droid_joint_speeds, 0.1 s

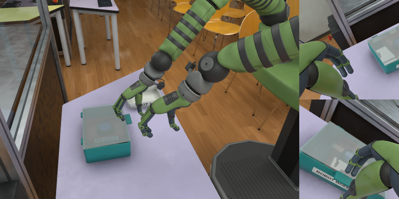R joints -37 69 -34 84 -44 4 68, 764 -29 98, 3 0 -100, 100 -2 3, 70, tips 15 -2 145, 22 83 144, 6 83 144. L joints 26 42 35 102 -92 28 71, 713 207 217, 0 -14 -99, -100 1 0, 70, tips 15 2 145, 23 -83 144, 6 -83 144. Torso joints 511. Camera 892 745 717, -20 -80 -57, -97 24 0

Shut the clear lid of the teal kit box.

[0.08, 0.03, 0.06, -0.05, 0.00, 0.03, -0.02, 0.41, 0.000, 0.000, 0.000, 0.000, 0.000, 0.000, 0.000, 0.000, 0.000, 0.00, 0.01, 0.00, -0.01, 0.01, 0.00, -0.01, 0.41, 0.000, 0.000, 0.000, 0.000, 0.000, 0.000, 0.000, 0.000, 0.000, -0.001]
